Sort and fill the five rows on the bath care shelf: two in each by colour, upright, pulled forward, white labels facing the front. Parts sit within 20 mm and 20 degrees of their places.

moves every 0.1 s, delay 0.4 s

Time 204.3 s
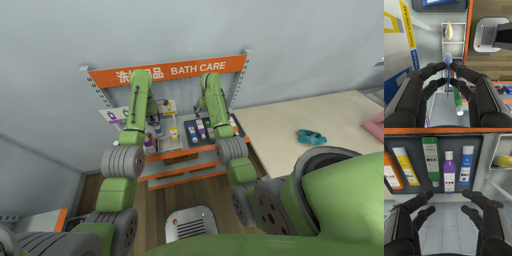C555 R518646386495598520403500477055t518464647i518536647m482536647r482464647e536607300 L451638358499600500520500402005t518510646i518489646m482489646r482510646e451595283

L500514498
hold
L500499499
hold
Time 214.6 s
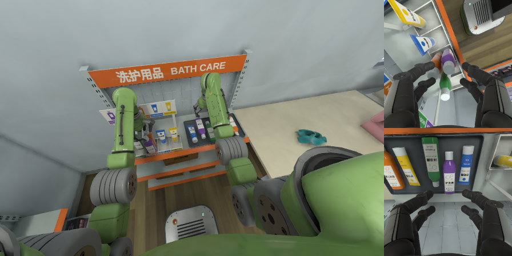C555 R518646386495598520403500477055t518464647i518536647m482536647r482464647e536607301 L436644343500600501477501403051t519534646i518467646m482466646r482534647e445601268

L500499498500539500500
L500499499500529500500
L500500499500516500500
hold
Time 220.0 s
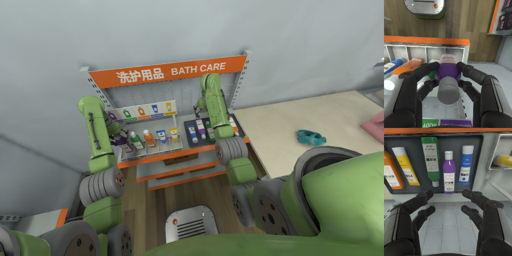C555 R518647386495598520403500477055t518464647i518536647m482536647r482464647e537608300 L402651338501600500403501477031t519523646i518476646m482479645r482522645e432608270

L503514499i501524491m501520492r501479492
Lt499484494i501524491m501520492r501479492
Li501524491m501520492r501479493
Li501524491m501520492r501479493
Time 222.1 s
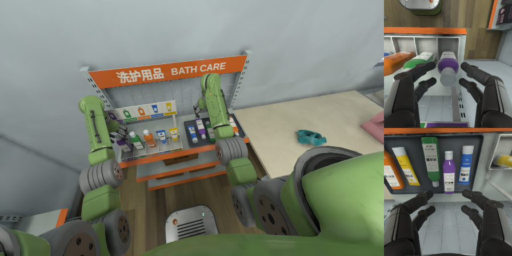C555 R518646385495598520403500477055t518464647i518536647m482536647r482464647e537608300 L395657345500600500402500479047t519532646i518468646m482468646r482532646e428609276

L521491503500510500500
L529494504500510500500
L541496507500512500500
L550498509499515500500
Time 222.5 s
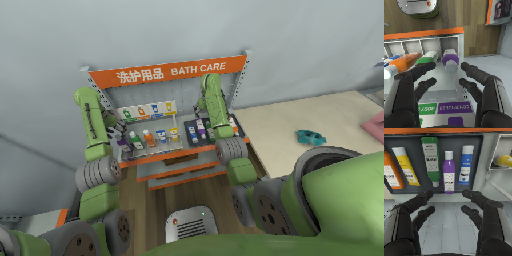C555 R518647386495598520403500477055t518464647i518536647m482536647r482464647e537608300 L398646346500600501400500491047t519532647i518468646m482468646r482532646e429604277

L553501510499517500500e521497505
L551502510500516500500
L542502508500514499500
L530503505500512499500
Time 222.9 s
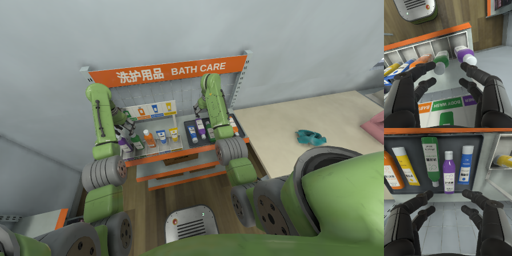C555 R518646386495598520403500477055t518464647i518536647m482536647r482464647e537608300 L412644349500600501400500507047t519532647i518468646m482468646r482532646e434603277

L515501503501518499500
L505500500501527500500
L500499498500537500500
Re500500502 L500499498500543500500e499501503
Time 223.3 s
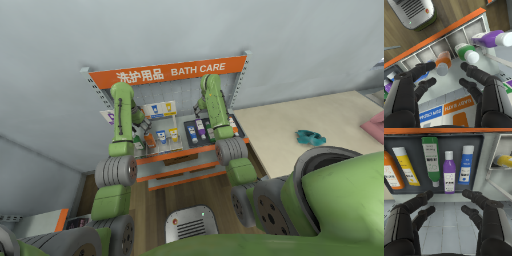C555 R518647385495598520403500477055t518464647i518536647m482536647r482464647e536608300 L431646353500600499404500529047t519532647i518468646m482468646r482532646e442603279

L500500499500544500500
L500500499500543500500
L500499499500537500500
L500499499500528500500
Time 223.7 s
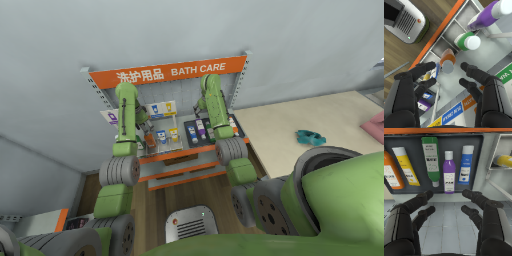C555 R518647385495598520403500477055t518464647i518536647m482536647r482464647e537608300 L434646353500600500426500567047t519532647i518468646m482468646r482532646e444605280

L500499498500516500500
hold
hold
hold
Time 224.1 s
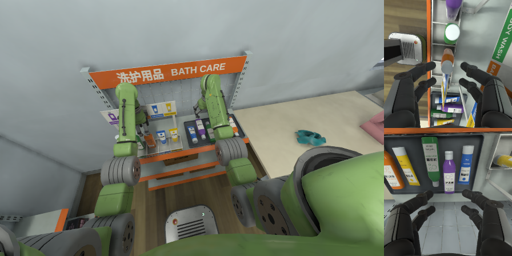C555 R518647385495598520403500477055t518464647i518536647m482536647r482464647e537608300 L434646354500600500475500597047t519532647i518468646m482468646r482532646e444607280

L500507499500504500500
L500516498500508500500
L500530498500507500500
L500539498
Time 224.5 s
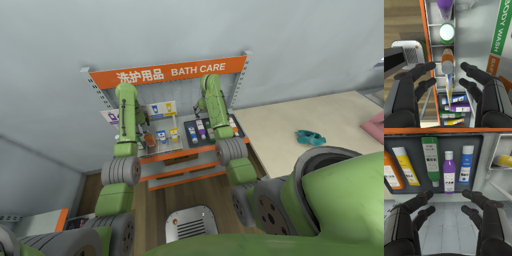C555 R518647385495598520403500477055t518464647i518536647m482536647r482464647e537608300 L434646353500600500484500599047t519532647i518468646m482468646r482532646e444607280

L500537498
L500527498
L500514499
hold
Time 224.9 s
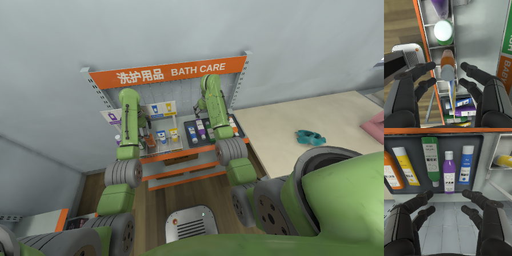C555 R518647386495598520403500477055t518464647i518536647m482536647r482464647e536608300 L434656353500600500492500600047t519532647i518468646m482468646r482532646e444612280

L501499499
Lt500497500i500502501m500502501r500498501
Lt500495500i500504501m500504501r500496501
Lt500495500i500505500
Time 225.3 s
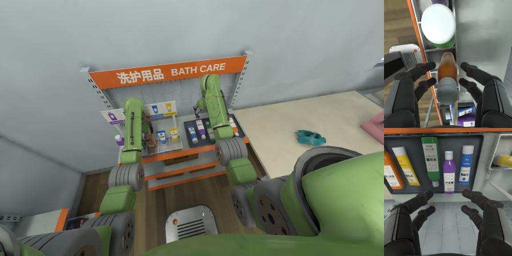C555 R518647385495598520403500477055t518464647i518536647m482536647r482464647e537608300 L433665353500600500492500600047t519532647i518468646m482468646r482532646e444619278

Lt500495500i500506500m500505500r500495500
Lt500495500i500506500m500506500r500494500
Lt500495500i500505500m500506500r500494500
Lt500494500i500506500m500506500r500494500
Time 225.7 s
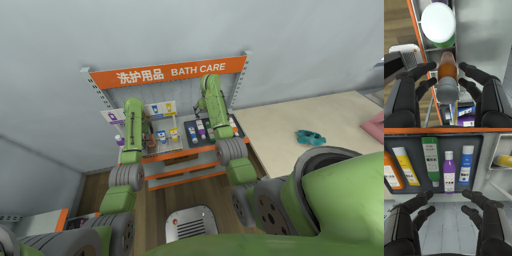C555 R518647385495598520403500477055t518464647i518536647m482536647r482464647e537608300 L434665353499600500492500600042t519528647i518471647m482470647r482530647e444619278

Lt500499500i500501500m500506500r500494500
Lt500496498i500506498m500505498r500495498
L500500498t500489496i500516495m500514495r500486495
Lt500483494i500524491m500522491r500478491
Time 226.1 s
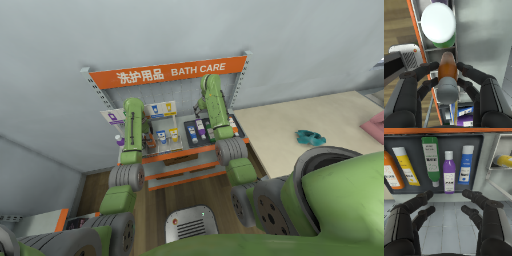C555 R518647385495598520403500477055t518464647i518536647m482536647r482464647e537608300 L434665353500600500492500600031t519523647i518476647m482476647r482524647e444619278

Lt500487496i500519494m500518494r500482494
L500498499i500518493m500517494r500483494
L500491499
L500483499
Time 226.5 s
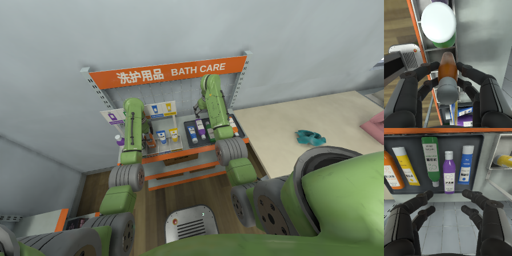C555 R518648385495598520403500477055t518464647i518536647m482536647r482464647e537608300 L434665353500600500492500600028t519521646i518477647m482478646r482522647e444619278

L500480499t499486495i500521492m500519493r500481493
L500482499t499485494i500522492m500520492r500479492
L500488499t500484494i500524491m500522492r500477491
Lt500483493i500525490m500524491r500476490
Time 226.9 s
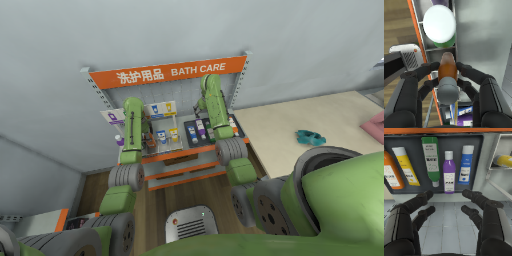C555 R518648385495598520403500477055t518464647i518536647m482536647r482464647e537608300 L434663353500600500492500600027t519521646i518478646m482479646r482521646e444618278

hold
hold
L500498499500485500500
L501498498500469500500
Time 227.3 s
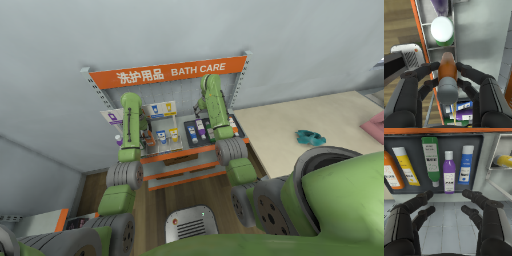C555 R518647385495598520403500477055t518464647i518536647m482536647r482464647e537608300 L434658353500600500492500600027t519520646i518478646m482479646r482521646e444615279

L501498498500456500500
L500499498500449500500
L500499499501446500500
L500498499501446500500
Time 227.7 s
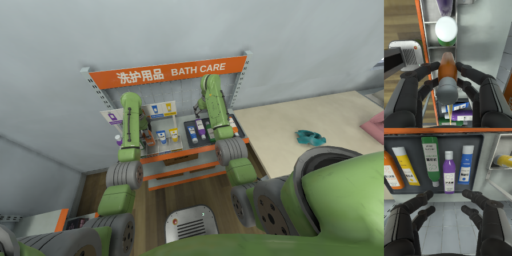C555 R518648385495598520403500477055t518464647i518536647m482536647r482464647e537608300 L434658353500600500478500597026t519520646i518478646m482479646r482521646e444614279

L500498499500446500500
L500499498500446500500
L500499499500446500500
L501498499500446500500
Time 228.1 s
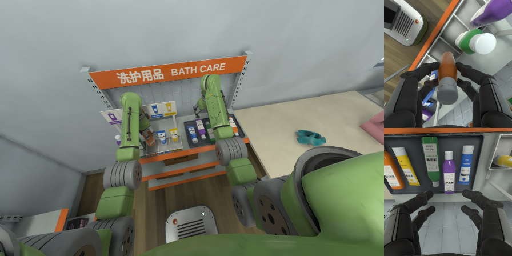C555 R518647385495598520403500477055t518464647i518536647m482536647r482464647e537608300 L434658353500600500418500557026t519520646i518478646m482479646r482521646e444611278

L500498498500446500500
L501499498500446500500
L500499498500445500500
L500498499500445500500
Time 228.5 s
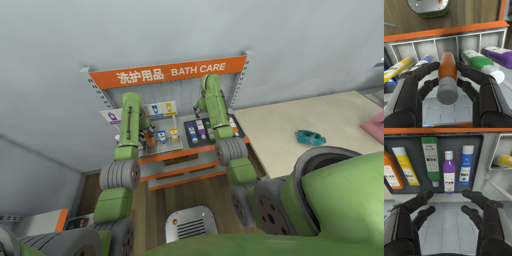C555 R518648385495598520403500477055t518464647i518536647m482536647r482464647e537608300 L434658353500600500402500482026t519520646i518478646m482479646r482521646e444607277

L500498499500446500500
L500498499501448500500e500497501
L500498498501456500500e500503501
L500500498500466500500
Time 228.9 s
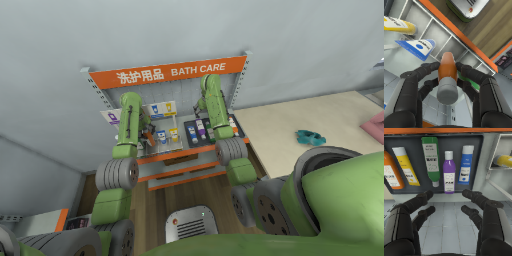C555 R518647385495598520403500477055t518464647i518536647m482536647r482464647e537608300 L434658353500600500444500417026t519520646i518478646m482479646r482521646e444602277

L501506501500481500500
L501514502500493500500
L501518500
L500515500
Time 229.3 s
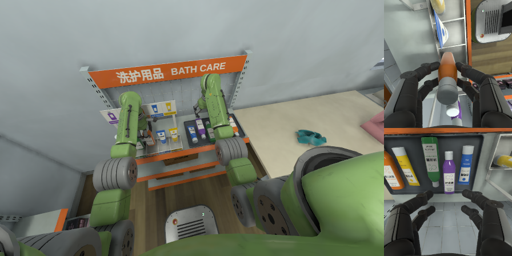C555 R518647385495598520403500477055t518464647i518536647m482536647r482464647e537608300 L434657353500600500510500400026t519520646i518478646m482479646r482521646e444600276

L500509499
hold
hold
hold
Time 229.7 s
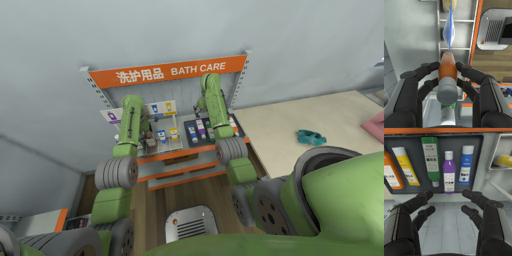C555 R518646385495598520403500477055t518464647i518536647m482536647r482464647e537608300 L434663354500600500521500402026t519520646i518478646m482479646r482521646e444601277

L501501499t499487496i500519493m500518494r500482494
Lt500496498i500507498m500506498r500494498
Lt500501500i500499500m500499500r500501500
Lt500501500i500499500m500499500r500501500
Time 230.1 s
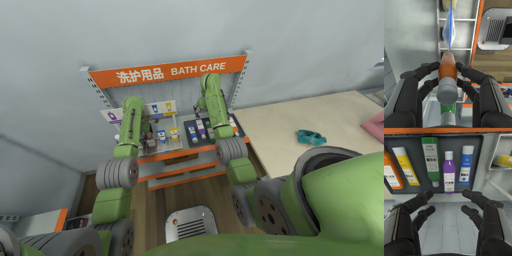C555 R518646385495598520403500477055t518464647i518536647m482536647r482464647e537608300 L434664354500600500521500402026t519520646i518478646m482479646r482521646e444602277

Lt500501500i500498500m500498500r500501500
Lt500502500i500498500m500498500r500501500
Lt500506500i500495500m500495500r500505500
L500499499t500506500i500495500m500495500r500506500
L500492499i500497500
L500485498r500502500
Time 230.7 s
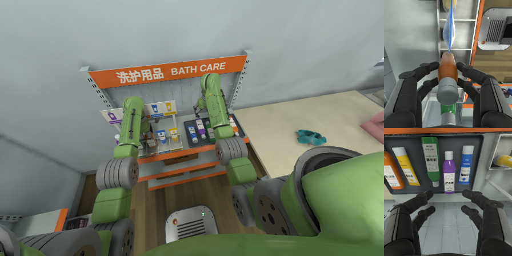C555 R518646386495598520403500477055t518464647i518536647m482536647r482464647e536608301 L434665354500600500521500402031t519523646i518475647m482477646r482523647e444602277

L500482498
L500483498500499500500
L500483499
L500483499500500500500
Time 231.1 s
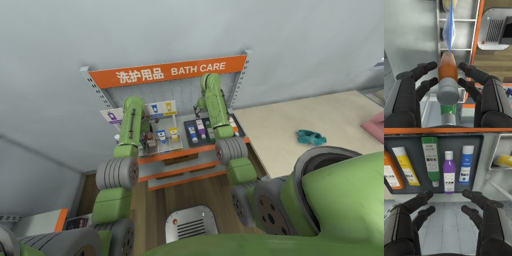C555 R518646385495598520403500477055t518464647i518536647m482536647r482464647e537608300 L434664354500600500521500402042t519529646i518471647m482472646r482529647e444602277

L500483498500501500500
L499483496
L499483494500502500500e499495500
Re500499502 L498482493500502500500e499500499
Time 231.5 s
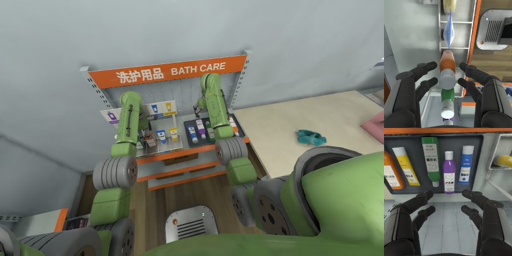C555 R518646386495598520403500477055t518464647i518536647m482536647r482464647e536608300 L434657354500600500522500402042t519529646i518471647m482471646r482529647e444599277

L491478487500503500500e497499495
L483477480499505500500e494497490
Re500498501 L471483473500505500500e490503485
L461494467500504500500
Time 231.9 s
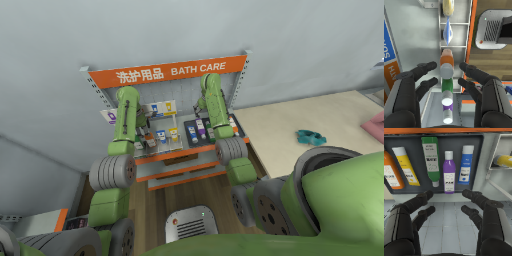C555 R518646385495598520403500477055t518464647i518536647m482536647r482464647e537608300 L434650353500600500520500402042t519529646i518471647m482471646r482529647e444596276

L456502464
L455507464499501500500
L456510464
L457511464
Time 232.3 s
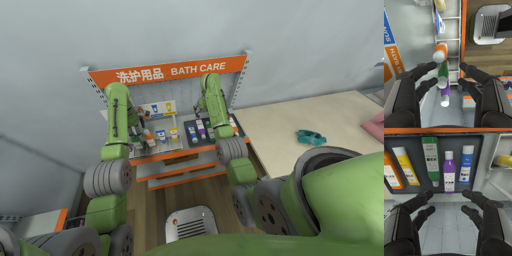C555 R518646386495598520403500477055t518464647i518536647m482536647r482464647e536607300 L427641346500600501514501401042t519529646i518471647m482471646r482529647e442596271

L458510463
L459510461
L460508459
L461507458499499501500
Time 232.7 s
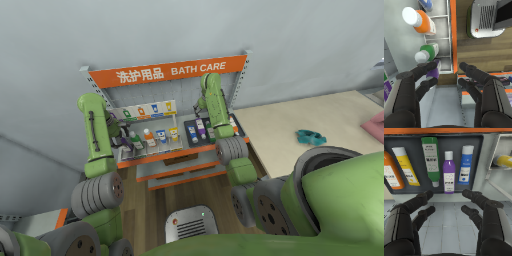C555 R518646386495598520403500477055t518464647i518536647m482536647r482464647e537607301 L408644331500600501512501401042t519529646i518471647m482471646r482529647e437600261

L462505458499498501500
L463504457500498500500
L464503457500498500500
L464502456
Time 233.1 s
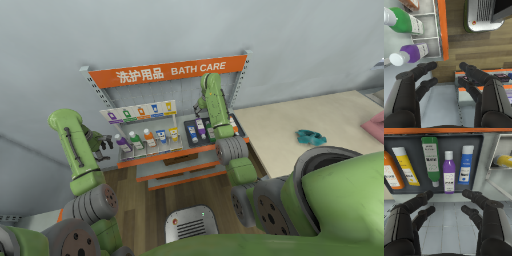C555 R518646386495598520403500477055t518464647i518536647m482536647r482464647e537607300 L390648315500600501512501401042t519529646i518471647m482471646r482529647e434603253

L464500456499498501500
L464498456
L464497456500498501500
L465497456500497501500
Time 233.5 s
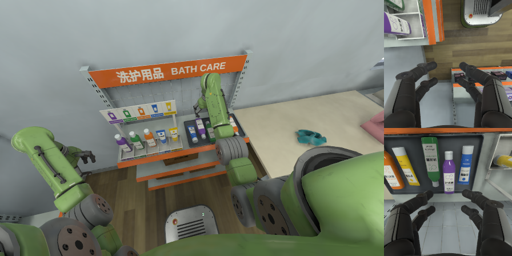C555 R518646386495598520403500477055t518464647i518536647m482536647r482464647e537607301 L374650297501600501515501401042t519529646i518471647m482471646r482529647e430605247

L466496456499497501500
L468496458499497500500
L473495465
L480496474500499501500
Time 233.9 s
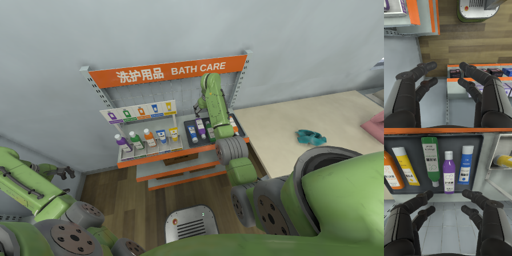C555 R518646386495598520403500477055t518464647i518536647m482536647r482464647e537607301 L359650279500600501517501401042t519529646i518471647m482471646r482529647e425606243

L490497486
hold
hold
L502499500
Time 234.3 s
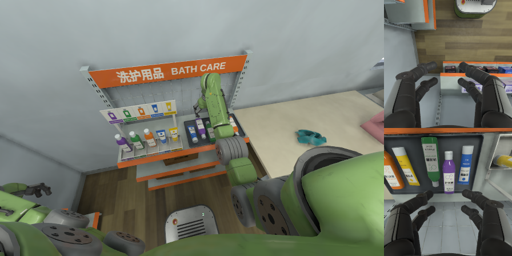C555 R518646386495598520403500477055t518464647i518536647m482536647r482464647e537607301 L345649262501600501521500402042t519529646i518471647m482471646r482529647e416604240

hold
hold
R501501499e500499501 L501501499e498507501
R501507499e500499500 L501506499e498513501
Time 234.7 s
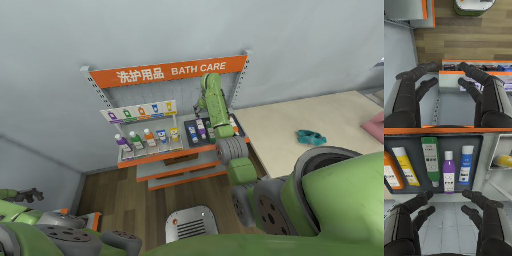C555 R518646386495598520403500477055t518464647i518536647m482536647r482464647e537607301 L342648258500600501521501402042t519529646i518471647m482471646r482529647e415604239

R501515499e500519502 L502514499e499517501
R501521499e499530503 L502521500e500521501
R502527499e500531502 L502527500e500527501
R501527500e500526500 L501527500e499527501
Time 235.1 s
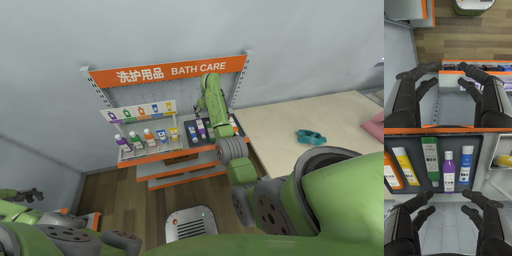C555 R518646386495598520403500477055t518464647i518536647m482536647r482464647e537606301 L342648258500600500521500402042t519529646i518471647m482471646r482529647e415605239

R501526499e500524500 L501525499e500525501
R501523499e500523500 L501522498e500523501
R502522499e500522501 L501522498e500522501
R502521499e500522501 L501521499e499522501
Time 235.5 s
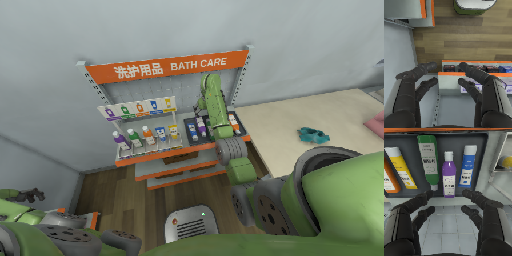C555 R518647386495598520403500477055t518464647i518536647m482536647r482464647e537610301 L342649258500600500521500402042t519529646i518471647m482471646r482529647e414608239

R501519499e500521501 L501519500e499521501
R501516499e499519502 L501515500e499519501
R501509499e499512502 L502509499e499512501
hold
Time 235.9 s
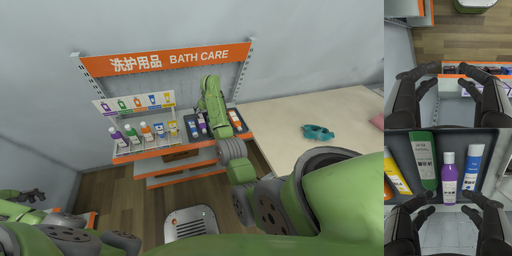C555 R518648386495598520403500477055t518464647i518536647m482536647r482464647e537609301 L342650258500600500521500402042t519529646i518471647m482471646r482529647e415607239

L501499499
hold
hold
hold
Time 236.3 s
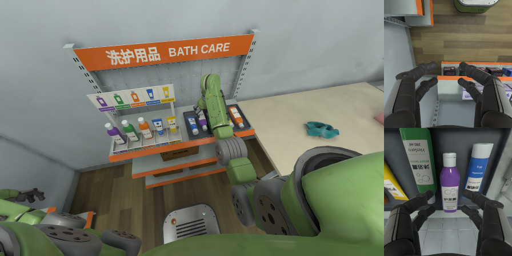C555 R518647386495598520403500477055t518464647i518536647m482536647r482464647e537609301 L342649258500600500521500402042t519529646i518471647m482471646r482529647e414607239

R497508500
R495516499
R496524499
R498528499
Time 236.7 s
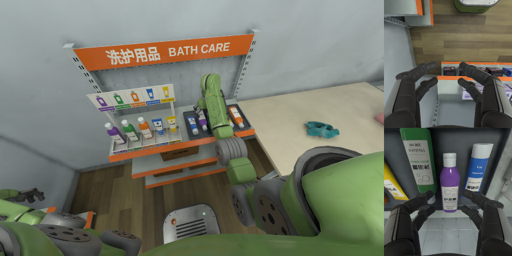C555 R518647386495598520403500477055t518464647i518536647m482536647r482464647e537609301 L342649258500600500521500402042t519529646i518471647m482471646r482529647e414607239

R500526499
R501519499
R502510499
Rt500499500
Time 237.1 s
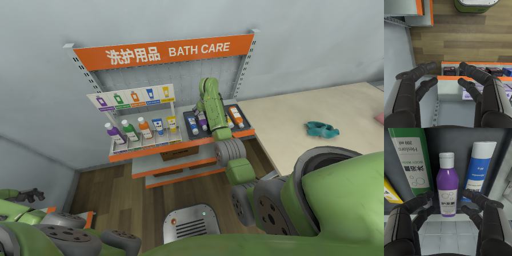C555 R517653386495598520403500477055t518464647i518536647m482536647r482464647e536611300 L342649258500600500521500402042t519529646i518471647m482471646r482529647e414607239

hold
R501500499t500502500i500497500m500497500r500503500
Rt500505500i500495500m500495500r500505500
Ri500495500m500495500r500505500
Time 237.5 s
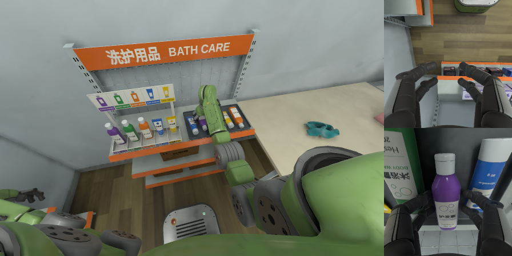C555 R516661386495598520403500477055t518465646i518536647m482536647r482464647e536615299 L342649258500600500521500402042t519529646i518471647m482471646r482529647e414607239

Rt500505500i500495500m500495500r500505500
Rt500501500i500498500m500495500r500506500
Rt500506499i500490498m500491498r500509498
Rt500513497i500481495m500481495r500518495
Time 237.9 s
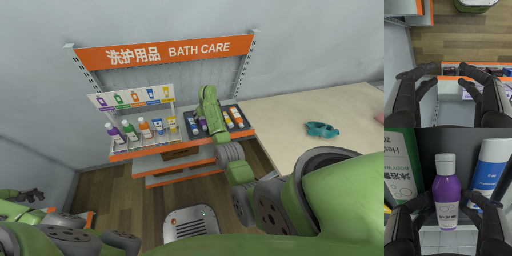C555 R517662386495598520403500477051t518466647i518534647m482534647r482466647e536615299 L342649258500600500521500402042t519529646i518471647m482471646r482529647e414607239

Rt500518494i500473491m500473491r500526491
R501498499
R501492499t500517495i500476492m500476492
R501484499i500476492m500476492
R501477500
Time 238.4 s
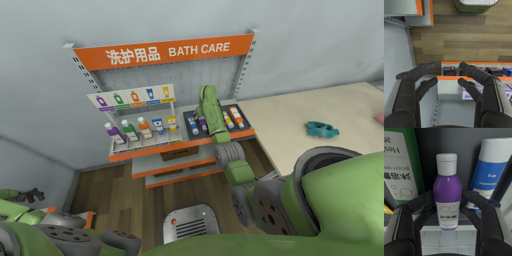C555 R517662386495598520403500477043t518470646i518530646m482530647r482470647e536615299 L342649258500600500521500402042t519529646i518471647m482471646r482529647e414607239

R501473499
R501476499
R501482499
R501490499
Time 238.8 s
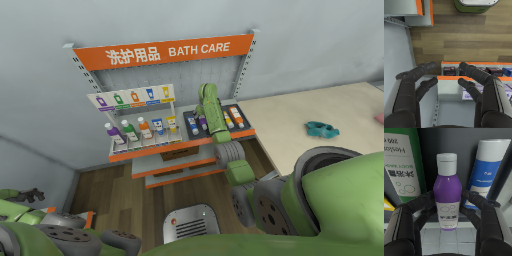C555 R516659386495598520403500477042t518471646i518529646m482529646r482471646e536614299 L342649258500600500521500402042t519529646i518471647m482471646r482529647e414607239

hold
hold
hold
hold
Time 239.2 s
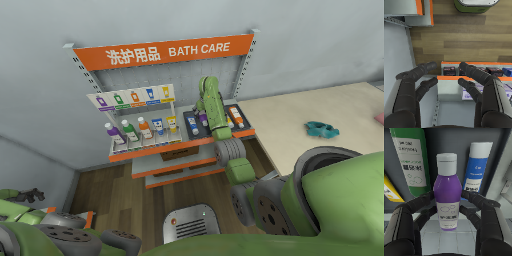C555 R517649386495598520403500477042t518471646i518529646m482529646r482471646e536610301 L342649258500600500521500402042t519529646i518471647m482471646r482529647e414607239

R502499500
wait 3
R497489493503496500500
R492480487505492500500
R488474482507488499500
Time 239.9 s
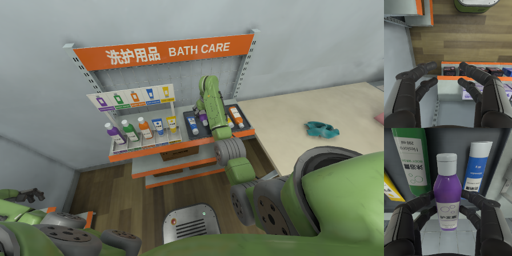C555 R517649386495598520403500477042t518471646i518529646m482529646r482471646e536610301 L342649258500600500521500402042t519529646i518471647m482471646r482529647e414607239

R485474479508485498500
R482475477509483498500
R482478477510483498500
R482479478510483497500
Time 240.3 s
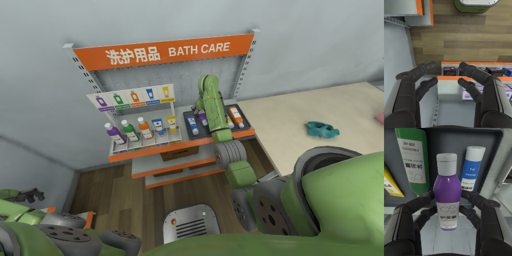C555 R514644383494597524405501470042t518471646i518529646m482529646r482471646e536610298 L342649258500600500521500402042t519529646i518471647m482471646r482529647e414607239

R482480479510483496500
R481481479510484496500
R481483479509484495500
R480484480509484495500
